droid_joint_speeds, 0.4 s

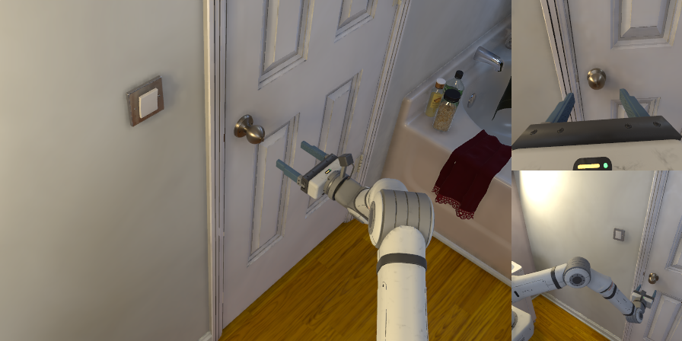R joints 62 66 75 -58 -67 -149, 586 -606 1005, 98 -18 0, -18 -98 3, 81. Torso joints 570. Camera 121 337 2016, 36 -60 -72, -83 -56 5

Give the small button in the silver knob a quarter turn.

[0.02, -0.02, 0.04, -0.01, -0.02, -0.01, 0.00, 0.000]
